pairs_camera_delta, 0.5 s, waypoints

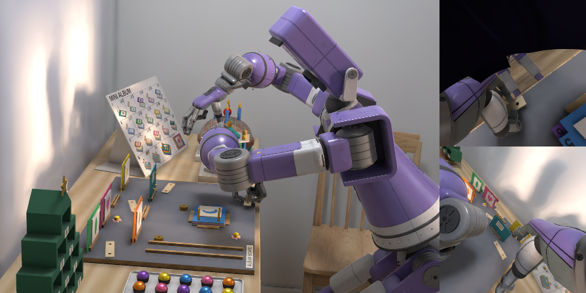R -46 -51 2118, -6 96 28, -94 4 -33, 96, tips 15 -12 123, 24 106 124, 7 107 126, -10 40 66. L 84 171 2040, -6 96 28, -99 -9 9, 8, tips 18 -30 106, 18 -63 108, 7 -44 71, -10 -40 62. Base. Camera 763, 6 -96 -28

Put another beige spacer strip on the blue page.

R: position x=+2 y=+42 z=-52 rotation rx=+0.2 ry=-2.1 rz=-0.7 thumb thumb_x=+0 thumb_y=+1 thumb_z=+0 index index_x=+0 index_y=+0 index_z=+0 ring ring_x=+0 ring_y=+0 ring_z=+0 | L: position x=-31 y=-17 z=-59 rotation rx=+1.3 ry=-28.4 rz=-9.2 grip=-8 thumb thumb_x=+0 thumb_y=-8 thumb_z=-4 index index_x=+1 index_y=+9 index_z=-4 middle middle_x=+0 middle_y=+0 middle_z=-6 ring ring_x=+0 ring_y=-1 ring_z=-5 | base forward=+0 left=+0 turn_left=+0.0
